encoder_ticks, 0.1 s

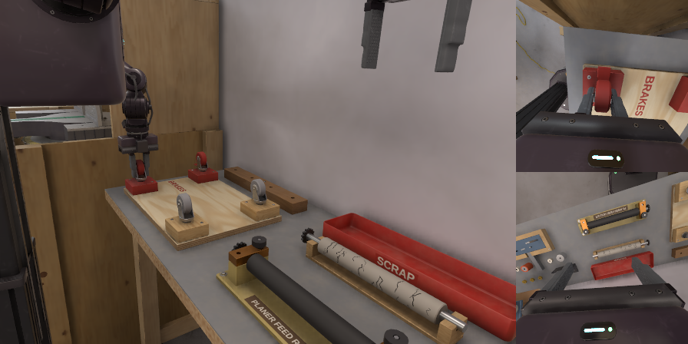R joints -14 136 17 104 -74 42 124, 435 -376 1293, 0 0 -100, 0 100 0, 110. L joints 77 107 -123 125 -49 -21 19, 198 412 935, 0 1 -100, 98 18 0, 28. Torso joints 891. Base. Camera 77 -716 1285, 41 86 -30, 91 -42 3
1892,3599,2244,3237,1205,2531,3455,110,2923,3263,650,3467,1495,1808,2268,28,891,0,0,2048

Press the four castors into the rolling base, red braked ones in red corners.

1898,3598,2242,3238,1202,2533,3452,110,2920,3279,664,3481,1483,1811,2264,0,890,0,0,2048
